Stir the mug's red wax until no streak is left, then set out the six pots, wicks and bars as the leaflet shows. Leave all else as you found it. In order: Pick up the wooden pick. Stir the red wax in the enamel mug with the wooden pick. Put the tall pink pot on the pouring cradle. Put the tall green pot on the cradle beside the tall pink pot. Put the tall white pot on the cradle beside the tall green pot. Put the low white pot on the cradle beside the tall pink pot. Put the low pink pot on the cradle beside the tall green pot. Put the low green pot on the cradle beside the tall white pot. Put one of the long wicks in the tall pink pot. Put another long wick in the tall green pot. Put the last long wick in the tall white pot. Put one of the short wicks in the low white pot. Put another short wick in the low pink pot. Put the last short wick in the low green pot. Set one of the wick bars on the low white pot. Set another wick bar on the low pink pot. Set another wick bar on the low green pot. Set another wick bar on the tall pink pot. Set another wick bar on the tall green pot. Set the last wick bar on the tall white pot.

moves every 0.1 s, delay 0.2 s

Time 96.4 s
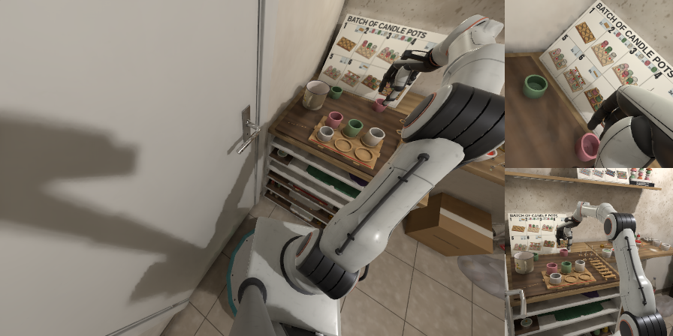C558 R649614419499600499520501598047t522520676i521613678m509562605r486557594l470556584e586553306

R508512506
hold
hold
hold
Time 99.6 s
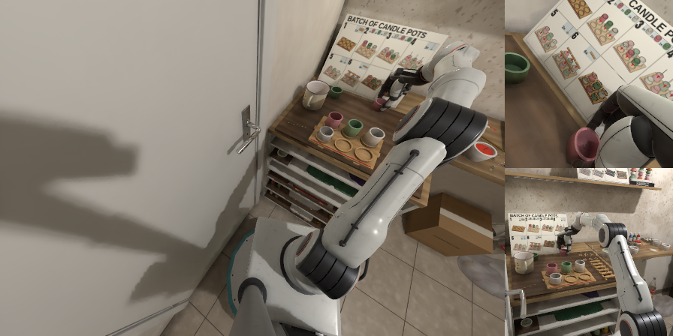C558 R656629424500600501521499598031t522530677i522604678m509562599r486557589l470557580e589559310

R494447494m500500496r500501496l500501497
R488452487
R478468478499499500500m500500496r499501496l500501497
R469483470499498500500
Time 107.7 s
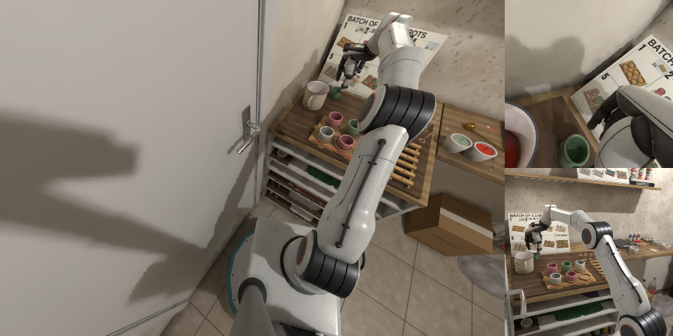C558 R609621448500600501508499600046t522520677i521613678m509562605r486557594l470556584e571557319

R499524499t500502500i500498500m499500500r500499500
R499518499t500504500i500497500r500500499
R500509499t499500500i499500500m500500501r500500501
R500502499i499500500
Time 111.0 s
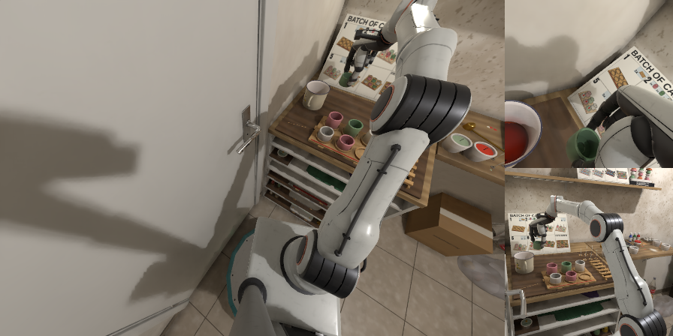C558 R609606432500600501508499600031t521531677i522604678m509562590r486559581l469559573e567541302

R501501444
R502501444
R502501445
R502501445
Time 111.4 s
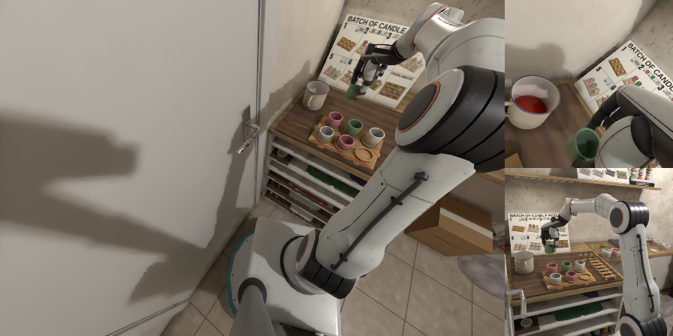C558 R610607409500600502508498600032t521531677i522604678m509564589r486560580l469559573e560531282

R502501445
R501501445
R501501445
R502501445
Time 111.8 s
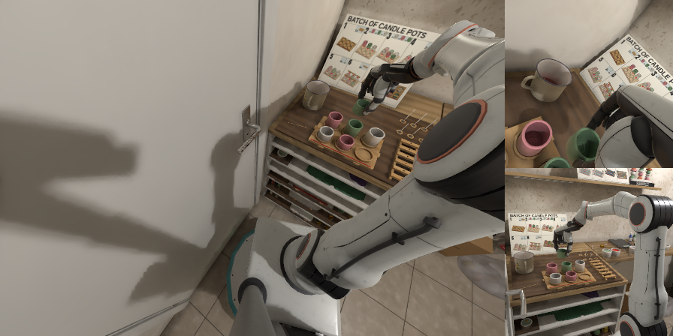C558 R611607385500600502508498600032t522531677i522604678m509564589r486560580l469559573e552526266

R502502445
R502506448498500501500
R502514452
R501531468
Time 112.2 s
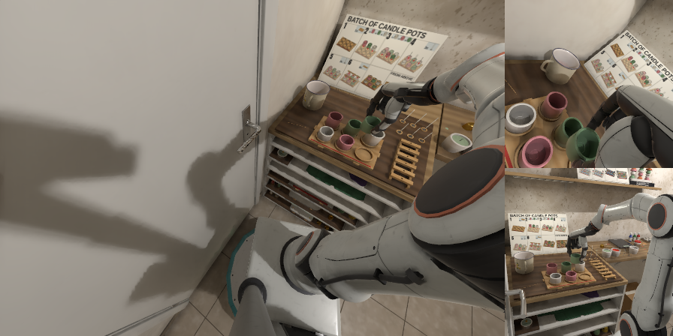C558 R611608362501600502508498600032t521531677i522604678m509564589r486560580l469559573e542525253

R500542486
R500532496
hold
hold
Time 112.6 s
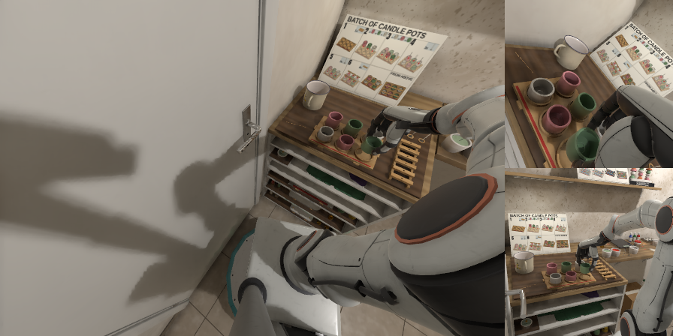C558 R611622351499600501508499600032t522530677i522604678m509564590r486560580l469559573e541525253

R500499500
R500500500
hold
R500500500
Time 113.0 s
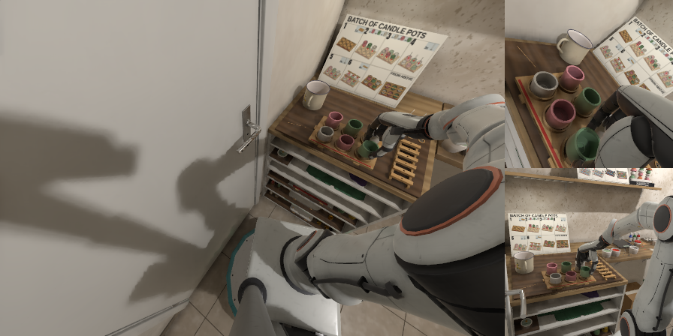C558 R612623351500600501508499600032t522530677i522604678m509564590r486560580l469559573e541525253

R500501500
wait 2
R500499500
hold
R501501500
R501504499501500499500
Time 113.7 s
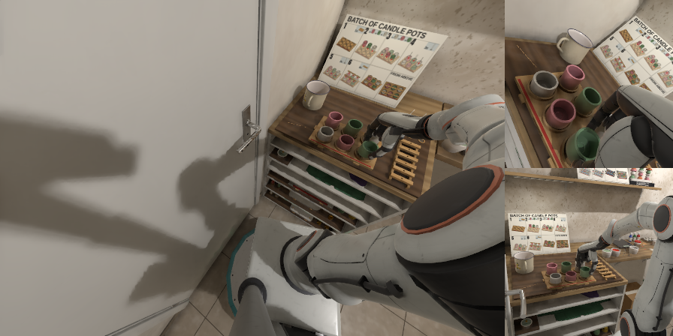C558 R612623351500600501508499600032t522530677i522604678m509564589r486560580l469559573e541525253

R501506499
R500506499
R501506499
R500507499
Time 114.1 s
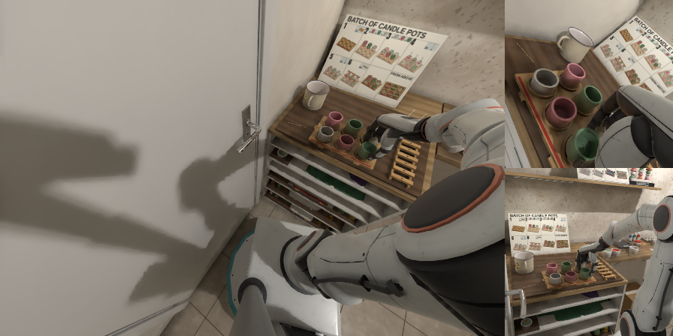C558 R612625351501600501508499600032t522530677i522604678m509564590r486560580l469559573e542525253

R500505500
hold
hold
hold
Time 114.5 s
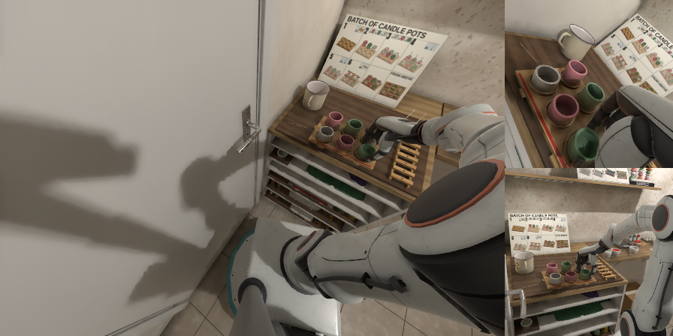C558 R612628351501600501508499600032t521531677i522604678m509564589r486560580l469559573e542525254

hold
Rt501509498i501490498r500501499
Rt500503500i500497500
Rt500499500i500501500r500499500
Rt500499500i500502500r500499500
Rt500499500i500502500
Rt500498500i500502500
Rt500493500i500505500m500499502r500500502l500499502
Rt500494500i500504500m500499508r500499502
Rt500496500i500502500m500499508r500498508l501497507
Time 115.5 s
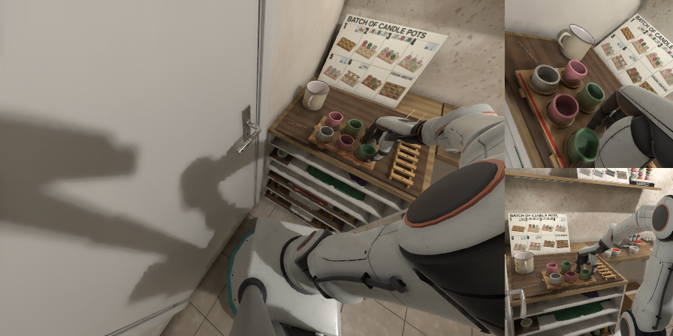C558 R612627351501600501508499600038t521526677i521608678m509563590r486559580l469559573e542525254

Rm500500509l501498505
Rm500500508
Rm500499507r499500503l500500502
Rr499500503l500500502
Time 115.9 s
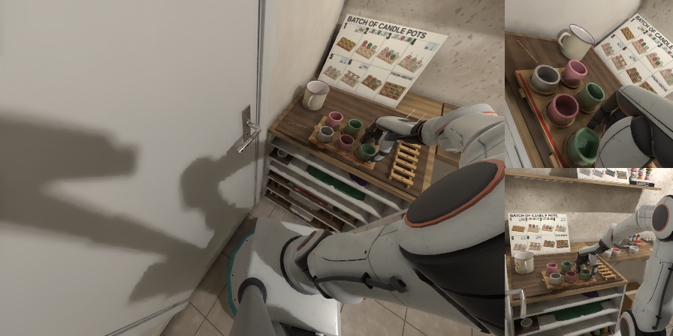C558 R612627351501600501508499600043t521522677i521610678m509562601r486557588l470556579e542525254

Rm500500502l500500502
R500497500r500500503l501500502
R500483500r500500503l501500502
R500470499l501500502
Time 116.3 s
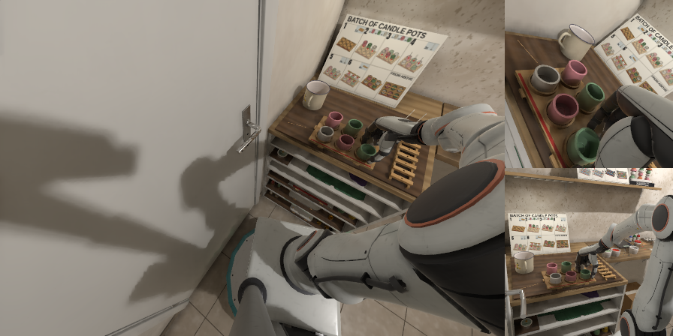C558 R612627351501600501508499600043t521522677i521610678m509562605r486557591l469556581e542525254

R500476499r500500502l500500502
hold
Rl500499501
hold
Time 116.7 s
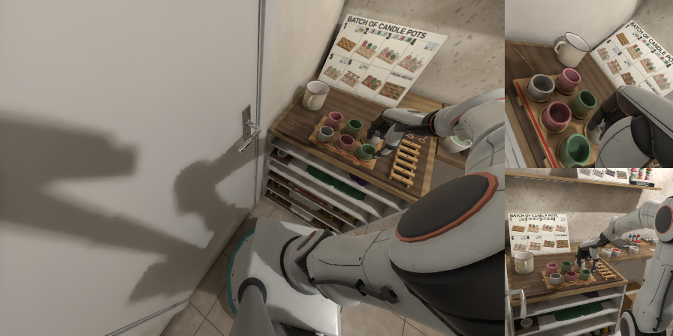C558 R612619351501600502508498600043t521522677i521610678m509562605r486557594l469556584e540526252

R502497502t500504500i500497500
R512482509500502499500t500510500i500492500
R523468518500505497500t500513500i500488500
R532466525500505497500t500513500i500488500
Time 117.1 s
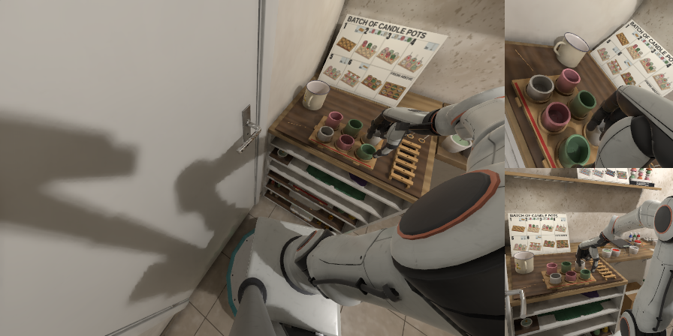C558 R614616352501600501509498600038t521526677i521607678m509562605r486557594l469555584e541525253

R535474528500505497500t500512500i500488500
R535485528500509495500t500511500i500488500
R533492527500514492500t500511500i501488500
R535497529501515492500t501509497i501490497m500500499r500500498l501501499
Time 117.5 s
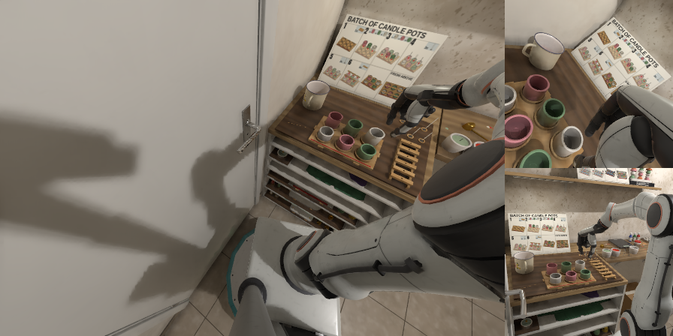C558 R629605364506600500519499598014t521542677i522592678m509562605r486557594l469555584e549526260

R539499533501513492500t500501500i500498500m499500500r500499500l501500500
R541500534501512492500t500503499i500497499r500499500
R541500533501512491500t501515496i502485496m500500497r500500498l500500498
R540500533501512491500t499500500i500500501m500500501r500501500l500500501
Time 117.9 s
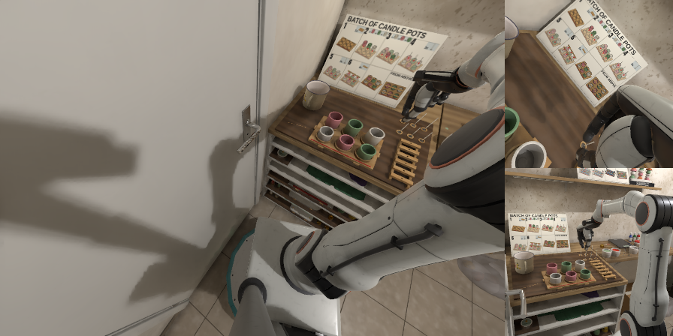C558 R646604377515599497539497592004t522548676i522585678m509562605r486557594l470555584e559528271

R540501533500512492500t500505499i501496499m500500499r500501499l500501500
R538505531501510493500t499492503i499508503m500500502r500500502l500500502
R535511528501507494500
R534520526
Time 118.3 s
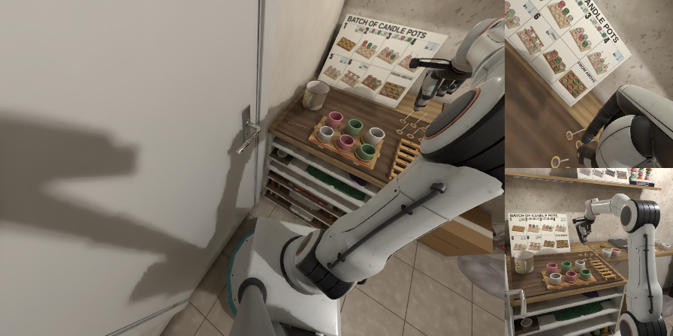C558 R664605391523597493554494584000t522554675i523579677m509562605r486557593l470556584e570534286

R532526524t500498500
R520518514
R507506504
hold
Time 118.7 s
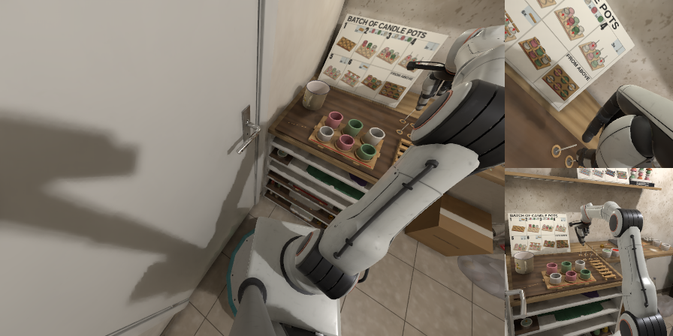C558 R677614401524597491557493582003t521549677i523583678m509562606r486557594l469555585e580544297

hold
hold
hold
R499498499
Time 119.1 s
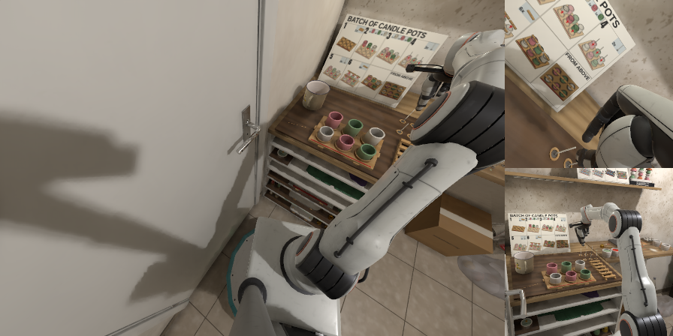C558 R677614401526596493556491582003t521549676i523583678m509562606r486557594l469555585e579543297

hold
R499498499
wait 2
R498508500
R498517500
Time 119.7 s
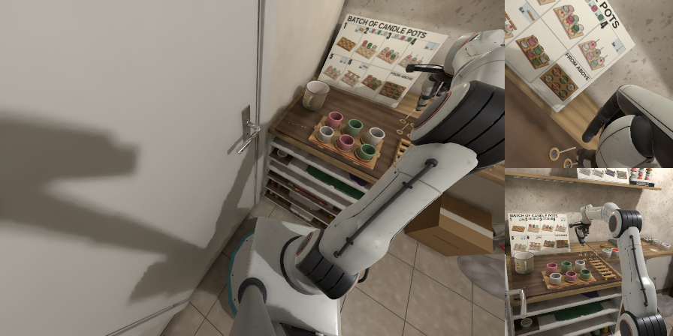C558 R677613401526596493556491582003t521549676i523583678m509562606r486557594l469555585e579543297

R499519500
R499513499
R499506499
hold
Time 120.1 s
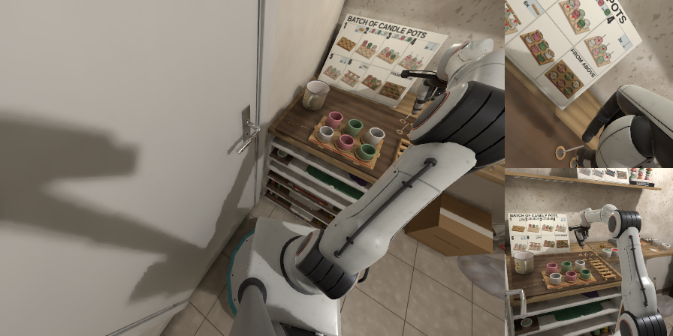C558 R677620401526596493556491582003t521549676i523583678m509562606r486557594l469555585e580544297

hold
Rt500503500i500497500
Rt500505500i500495500
Ri500494500
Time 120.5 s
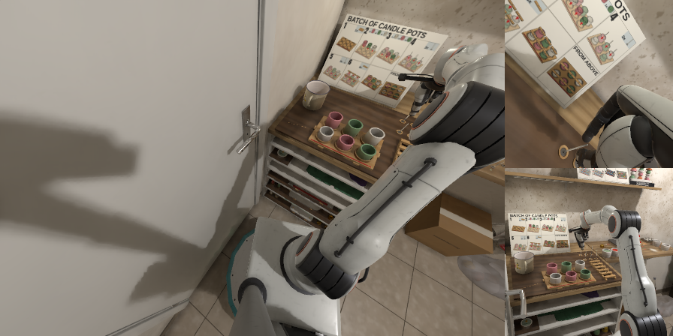C558 R677621401526596493556491582002t521549676i523583678m509562606r486557594l469555585e580544297

Rt500504500i501494500
Rt500504500i501494500
Rt500504500
Rt500500499i500497499
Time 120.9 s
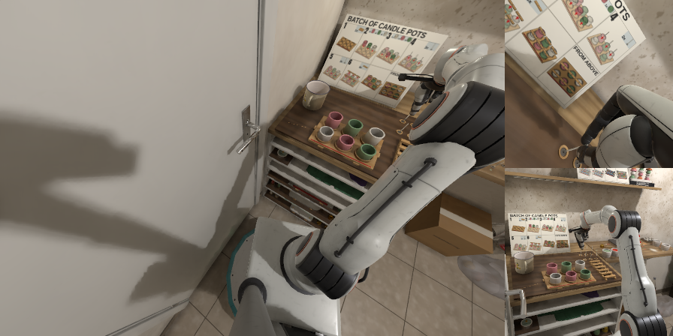C558 R677621401526596493556491582000t521554677i523576679m509562606r486557594l469555585e580544297

Rt500500499m500500499r500500498l501500499
Rt500501499m500500498l501500498
R499497499m500500497r500500497
R498493499l500500498
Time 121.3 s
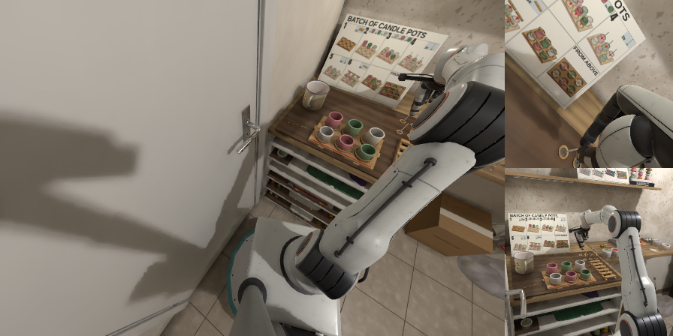C558 R677621401526596493556491582000t521551677i524571678m509562605r486557593l470555584e580544297

R488479498
R476466497
R464461496
R456468496
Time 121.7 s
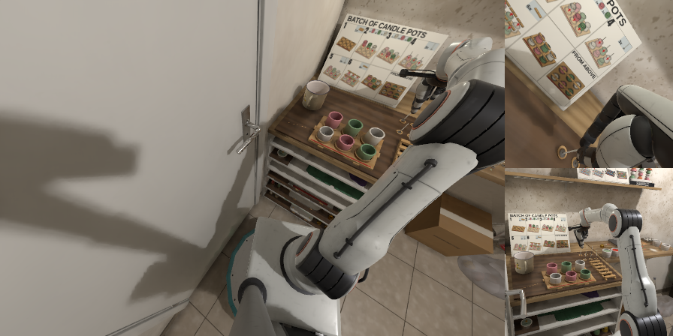C558 R672613400526596493556491582000t521551677i524571678m509562603r486557591l470555582e576540295

R450479495
R446489494
R444495494
R445497494
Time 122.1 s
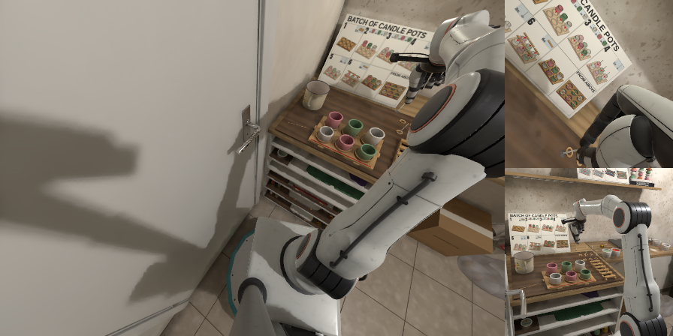C558 R651604399527596494556490582000t521551677i524571678m509562603r486557591l470555582e564533286

R445498494
R443498494
R443497494
R444497494
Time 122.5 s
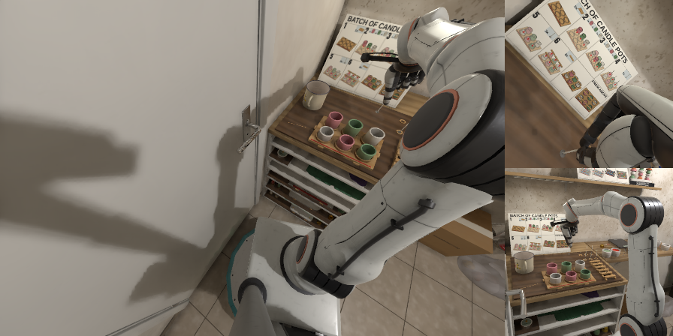C558 R628602396527596494556490582000t521551677i524571678m509562603r486557591l470555582e554528277

R444497494
R444498494
R445498494
R448498495
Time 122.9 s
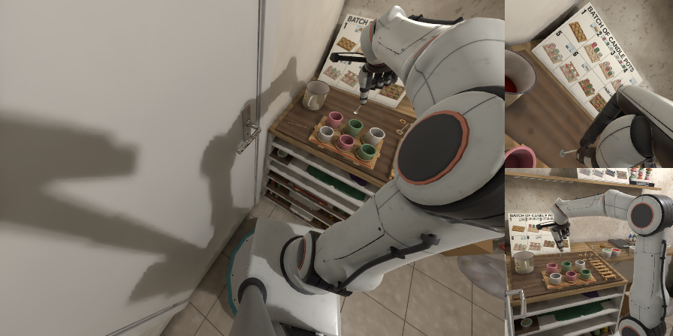C558 R604601394527596494556490582000t521551677i524571678m509562603r486557591l470555582e548526269

R467499496
R489500498
hold
hold
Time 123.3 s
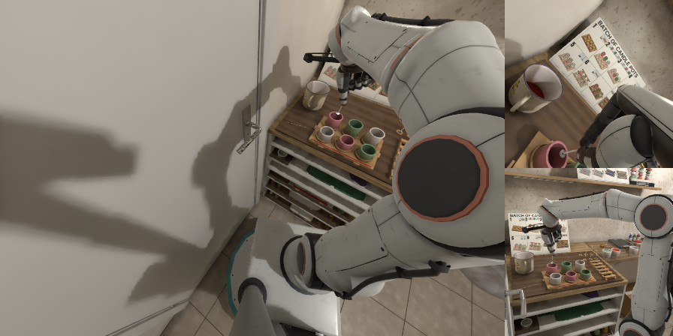C558 R589601393527596493556490582000t521551677i524571678m509562603r486557591l470555582e546526265

hold
hold
R498514499
R497528499
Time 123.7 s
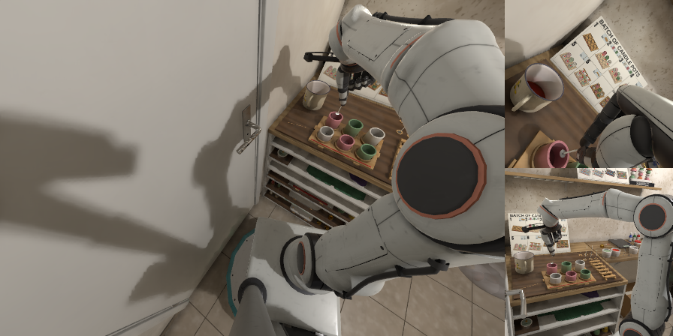C558 R589601393526596493556491582000t521551677i524571678m509562603r486557591l470555582e546526266

R497531499
R498526499
R501518499
R504510499
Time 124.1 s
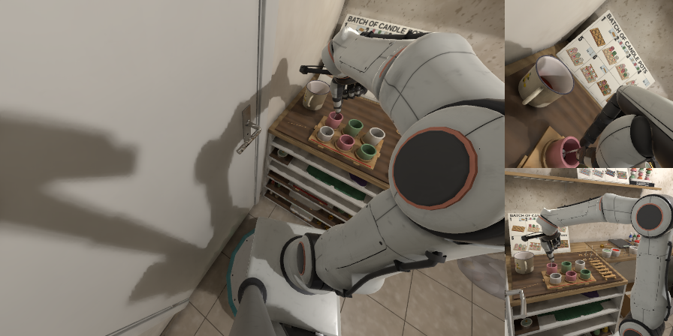C558 R588613393526596492556491582000t521551677i524571678m509562603r486557591l470555582e546526268

R504504499
R502502499
hold
R500500499
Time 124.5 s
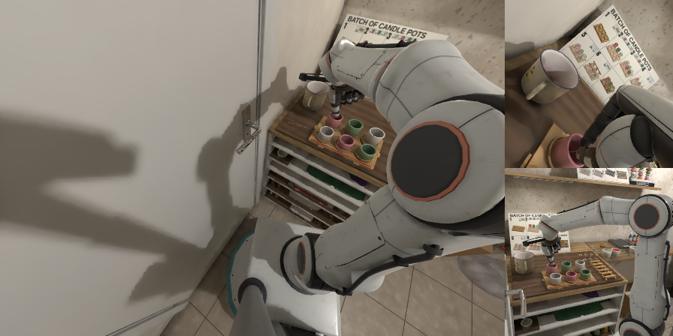C558 R590616393526596493556491582000t521551677i524571678m509562603r486557591l470555582e547526269

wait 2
Rt501503499
Rt500501500i500501501
Rt500499500
Rt500499500i500501500
Rt500498500i500501500
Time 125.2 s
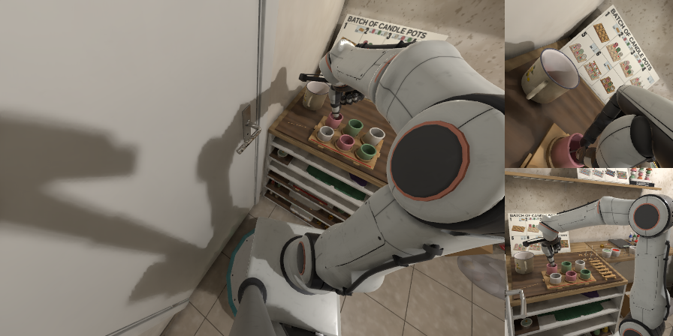C558 R590616393526596493556491582000t521551677i524572678m509562603r486557591l470555582e547526269

Rt500497500i499502501
Rt500495500i499507501
Rt500494500i498511501m500500502r500500502l500500501
Rt501498500i499509500l500500502
